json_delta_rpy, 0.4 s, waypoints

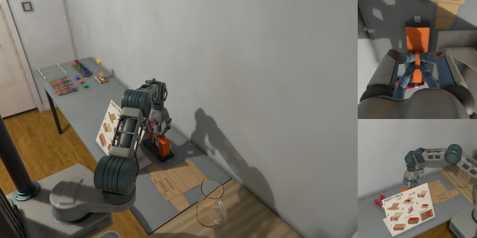R 574 224 134, 0 -2 -100, -70 71 -1, 18, tips 0 -18 157, 19 0 157, 0 19 157, -18 0 157. Base. Camera -14 -651 1012, 51 62 -60, 79 -62 4

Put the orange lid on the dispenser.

{"arm": {"position": {"x": 0.2, "y": 0.0, "z": 0.2}, "rotation": {"roll": -0.2, "pitch": 0.1, "yaw": 0.0}, "grip": 0.23, "thumb": {"thumb_x": 0.0, "thumb_y": -12.9, "thumb_z": 0.4}, "index": {"index_x": 11.9, "index_y": 0.0, "index_z": 0.4}, "middle": {"middle_x": 0.0, "middle_y": 11.9, "middle_z": 0.3}, "ring": {"ring_x": -11.7, "ring_y": 0.0, "ring_z": 0.3}}}
